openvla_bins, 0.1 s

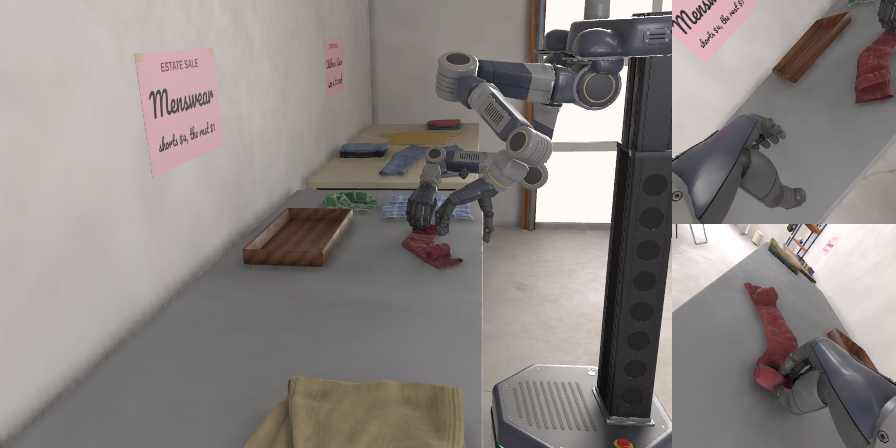R 275 11 1860, -4 99 12, -44 9 -89, 5, tips 15 40 122, 21 59 124, 4 60 124, -13 58 121, -27 59 109. L 282 18 1319, -2 94 34, 87 19 -46, 76, tips 15 -1 124, 21 -93 126, 4 -92 125, -13 -92 122, -27 -91 109. Base. Camera 1357, -5 -95 -30

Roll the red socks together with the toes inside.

128 128 128 128 128 128 0 128 128 128 128 127 128 128 127 128 128 127 128 128 127 128 128 128 128 128 128 128 202 128 128 128 128 128 128 128 128 128 128 128 128 128 128 128 128 128 128
